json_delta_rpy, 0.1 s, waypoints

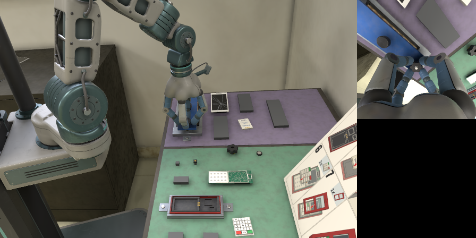R 419 -21 51, 0 0 -100, -35 -94 0, 26, tips 0 -23 157, 22 0 157, 0 22 156, -23 0 156. Base. Camera 261 -788 579, 14 82 -55, 97 -23 -9

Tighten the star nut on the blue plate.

{"arm": {"position": {"x": 0.1, "y": 0.0, "z": 2.4}, "rotation": {"roll": 0.0, "pitch": 0.0, "yaw": -0.2}, "grip": 0.08, "thumb": {"thumb_x": 0.0, "thumb_y": -0.5, "thumb_z": 0.0}, "index": {"index_x": 0.5, "index_y": 0.0, "index_z": 0.0}, "middle": {"middle_x": 0.0, "middle_y": 0.6, "middle_z": 0.0}, "ring": {"ring_x": -0.7, "ring_y": 0.0, "ring_z": 0.1}}}
